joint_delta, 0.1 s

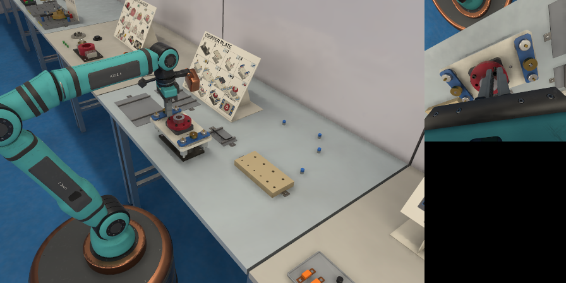R joints -18 -27 118 0 89 15, 368 98 1001, 0 0 -100, -4 100 0, 9. Base. Camera 110 -1021 1700, 29 75 -59, 93 -37 -1

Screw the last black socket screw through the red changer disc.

R500499510501491500495 B500500500
